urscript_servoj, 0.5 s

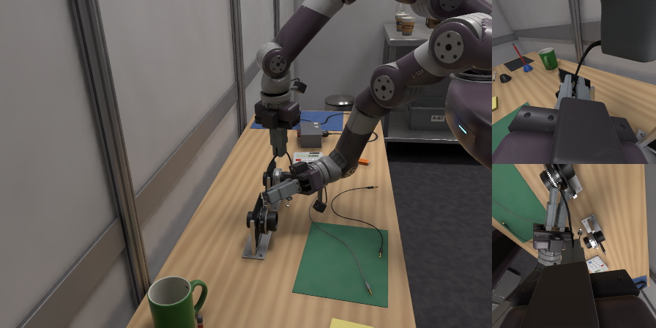R joints -21 58 -2 78 -6 49 -43, 527 -32 205, -3 -9 -100, 93 -38 1, 3. L joints -43 81 33 41 88 -82 -44, 541 43 118, 74 66 -11, 60 -73 -33, 12. Torso joints 828. Base. Camera 397 925 632, 20 -88 -43, -98 -20 -5
servoj([-0.3627, 1.0175, -0.0333, 1.3625, -0.1028, 0.8588, -0.7507]) # right
rq_move(247) # right
servoj([-0.7496, 1.4224, 0.5777, 0.7226, 1.5308, -1.4326, -0.7615]) # left
rq_move(222) # left
set_torso([0.828])
set_base([0.000, 0.000, 0.0000])

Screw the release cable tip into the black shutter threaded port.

servoj([-0.3626, 1.0184, -0.0336, 1.3613, -0.1022, 0.8605, -0.7513]) # right
rq_move(255) # right
servoj([-0.7404, 1.4491, 0.5543, 0.6988, 1.5376, -1.4405, -0.7732]) # left
set_base([0.000, 0.000, -0.0006])
